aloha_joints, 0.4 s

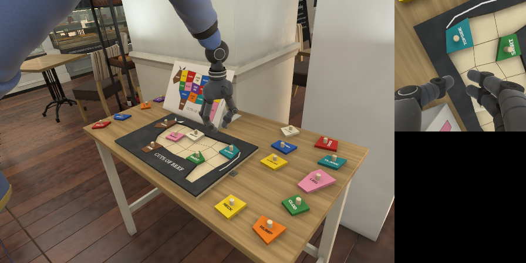R joints 17 127 -52 109 -50 26 -8, 343 -852 91, -1 3 -100, -23 97 3, 22, tips 0 -23 176, 15 22 178, -15 22 178. Torso joints 564. Base. Camera -459 -751 529, 87 -2 -49, -8 -99 -10
[0.290, 2.220, -0.899, 1.898, -0.879, 0.454, -0.144, 0.15, 0.000, -0.023, 0.176, 0.015, 0.022, 0.178, -0.015, 0.022, 0.178, 0.564, 0.000, 0.000, 0.000]

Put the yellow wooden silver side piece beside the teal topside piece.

[0.401, 2.229, -1.087, 1.767, -0.878, 0.480, 0.090, 0.15, 0.000, -0.023, 0.176, 0.015, 0.023, 0.178, -0.015, 0.021, 0.178, 0.564, 0.000, 0.000, 0.000]
